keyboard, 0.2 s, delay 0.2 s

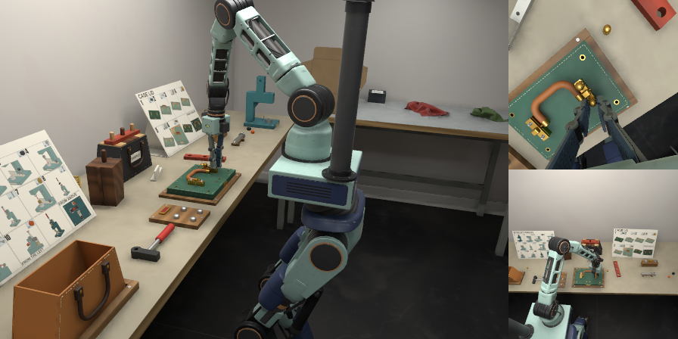R -125 566 1571, 0 100 -1, 61 1 79, 17. Base. Camera 638, 1 35 94, 100 -4 0

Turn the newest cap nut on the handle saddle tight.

> z10
